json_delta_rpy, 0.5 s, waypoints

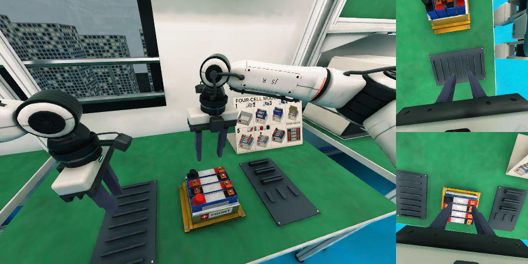R 458 -121 204, 1 0 -100, 3 -100 0, 60. L 383 162 166, 0 0 -100, -100 -2 0, 38. Base. Camera 156 -19 520, 80 -17 -58, -21 -98 0

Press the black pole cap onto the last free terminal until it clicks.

{"right": {"position": {"x": 0.8, "y": -2.7, "z": 1.7}, "rotation": {"roll": 0.0, "pitch": 1.0, "yaw": 0.0}}, "left": {"position": {"x": -0.1, "y": 0.1, "z": 0.0}, "rotation": {"roll": 0.3, "pitch": 0.0, "yaw": 0.5}}, "base": {"forward": -0.3, "left": 0.0, "turn_left": 0.0}}
